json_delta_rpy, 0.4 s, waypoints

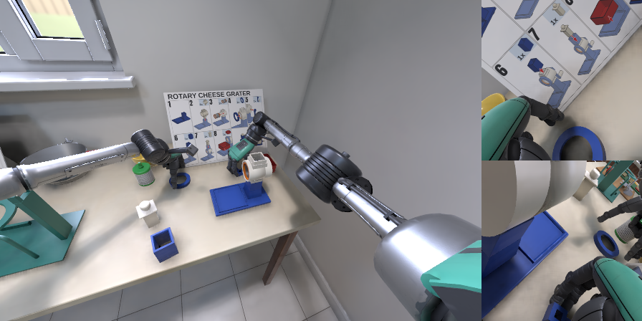R 621 -215 15, 0 0 -100, -20 98 0, 17, tips 15 28 125, 24 59 125, 6 59 125, -10 40 63, -21 40 56. L 646 17 38, -1 0 -100, -96 27 1, 96, tips 15 9 124, 24 -101 126, 7 -103 126, -10 -40 66, -21 -40 59. Base. Camera 158 -31 470, 72 -30 -62, -34 -94 6

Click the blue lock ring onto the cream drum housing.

{"right": {"position": {"x": -0.2, "y": 0.2, "z": -2.2}, "rotation": {"roll": 0.1, "pitch": 0.1, "yaw": 0.0}, "grip": 0.02, "thumb": {"thumb_x": 2.0, "thumb_y": 23.8, "thumb_z": -7.8}, "index": {"index_x": -1.9, "index_y": -10.7, "index_z": -3.8}, "middle": {"middle_x": -0.5, "middle_y": -10.3, "middle_z": -4.8}, "ring": {"ring_x": -0.1, "ring_y": 0.1, "ring_z": -4.4}, "little": {"little_x": 0.2, "little_y": 0.3, "little_z": -3.0}}, "left": {"position": {"x": 1.4, "y": -0.2, "z": -20.9}, "rotation": {"roll": 0.5, "pitch": -0.1, "yaw": 0.5}, "grip": 0.86, "thumb": {"thumb_x": 0.0, "thumb_y": -8.0, "thumb_z": 1.0}, "index": {"index_x": 0.0, "index_y": 2.0, "index_z": 0.0}, "middle": {"middle_x": 0.0, "middle_y": 5.1, "middle_z": 0.0}, "ring": {"ring_x": 0.0, "ring_y": 0.0, "ring_z": 0.4}, "little": {"little_x": -0.5, "little_y": 0.0, "little_z": -0.3}}}
